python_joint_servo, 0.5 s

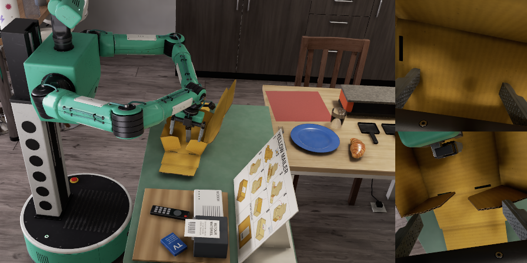R joints 103 31 -105 96 107 -83 -23, 574 -121 104, -14 2 -99, 99 -10 -14, 110. L joints 87 20 -97 93 87 -82 71, 580 25 15, -1 0 -100, -4 -100 0, 110. Torso joints 538. Base. Camera 731 -1631 1208, -6 81 -58, 99 10 4
right.servo_j([1.789, 0.545, -1.837, 1.675, 1.874, -1.449, -0.394])
right.gripper.move(0.110)
left.servo_j([1.517, 0.351, -1.691, 1.615, 1.517, -1.435, 1.234])
left.gripper.move(0.110)
torso.move(0.538)
base.move(0.000, 0.000, 0.000)

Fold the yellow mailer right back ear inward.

right.servo_j([1.794, 0.570, -1.856, 1.784, 1.758, -1.379, -0.302])
left.servo_j([1.505, 0.350, -1.697, 1.606, 1.512, -1.426, 1.230])
torso.move(0.537)
